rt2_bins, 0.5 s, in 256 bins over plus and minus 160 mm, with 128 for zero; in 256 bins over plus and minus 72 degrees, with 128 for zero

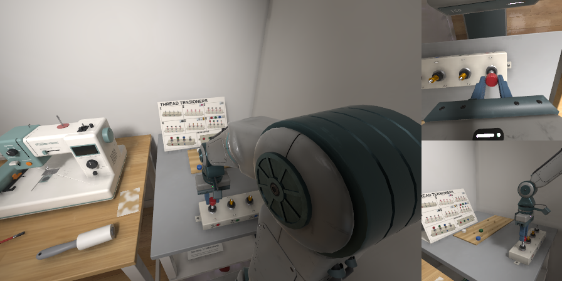R 363 32 108, 0 0 -100, 2 100 0, 27. Base. Camera 9 128 633, 79 -20 -57, -25 -97 0

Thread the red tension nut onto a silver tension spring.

0 128 128 123 128 128 128 254 128 128 128
